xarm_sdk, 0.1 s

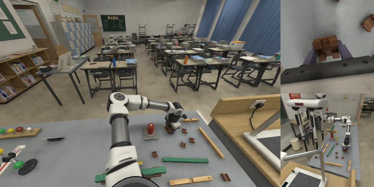R 643 -280 39, 0 -1 -100, -97 -26 0, 56. Base. Camera 257 -10 682, 80 -9 -59, -11 -99 0
arm.set_servo_cartesian([643.2, -280.5, 39.0, 180.0, -0.3, -75.0])
arm.set_gripper_position(430)
base.move(0.0, 0.0, 0.0)

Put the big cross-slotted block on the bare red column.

arm.set_servo_cartesian([643.4, -269.5, 88.0, 180.2, 0.1, -78.0])
arm.set_gripper_position(353)
base.move(-0.1, 0.0, 0.0)
